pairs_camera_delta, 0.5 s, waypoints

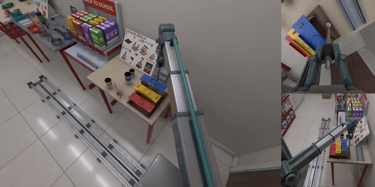R 134 -198 824, 0 58 81, 96 -24 17, 25. Base. Camera 1638, 0 -58 -81

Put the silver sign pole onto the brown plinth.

position x=+0 y=+1 z=+1 rotation rx=+0.0 ry=-3.8 rz=-5.3 grip=+13 | base forward=+0 left=+0 turn_left=+0.0
